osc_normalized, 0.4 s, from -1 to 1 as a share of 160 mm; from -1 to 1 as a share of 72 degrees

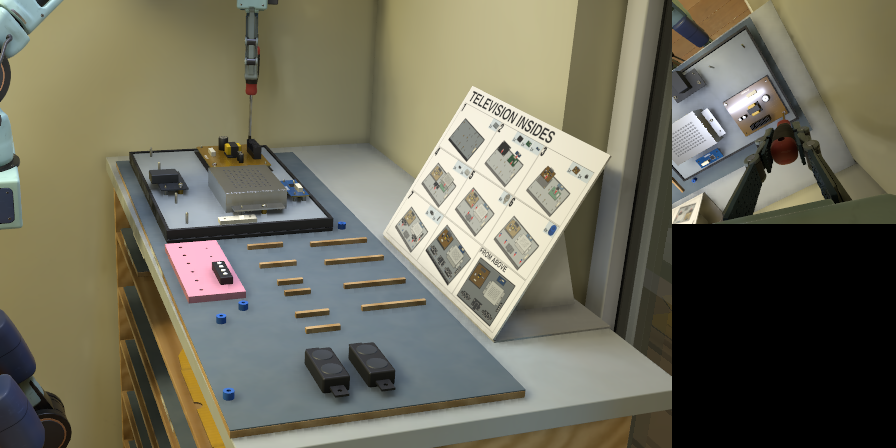R 577 344 213, 0 0 -100, 26 96 0, 30. Base. Camera 60 -1646 644, 32 88 -35, 95 -32 4

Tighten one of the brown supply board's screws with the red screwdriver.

[0.001, -0.005, -0.009, -0.004, 0.000, -0.513, 0.76, 0.000, 0.000, 0.000]
